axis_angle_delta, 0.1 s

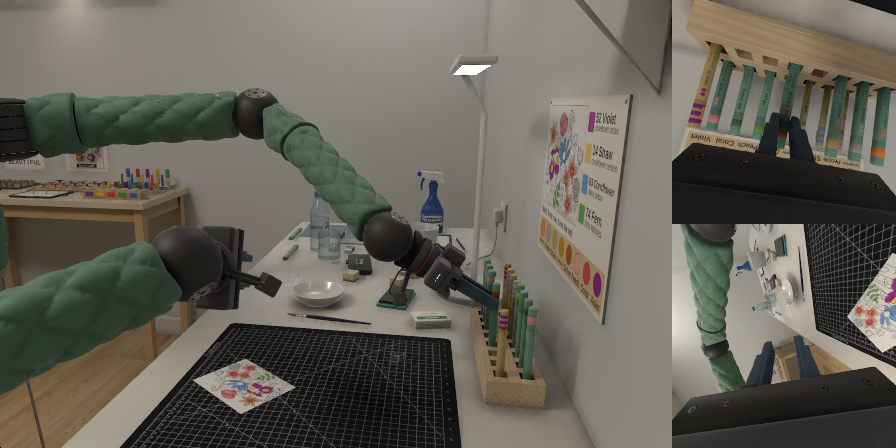R 711 -10 204, -2 94 -34, 1 -34 -94, 28. L 1101 150 126, 86 2 -50, -2 100 0, 15. Base. Camera 997 -750 457, -18 96 -22, 98 19 0

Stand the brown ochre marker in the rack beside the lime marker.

right position: 0.0 0.0 0.0; rotation: -0.99 0.11 0.05 0.1
left position: 0.0 -0.1 0.0; rotation: -0.68 -0.64 0.37 0.1; gripper: 3.0
base: 0.0 0.0 0.0
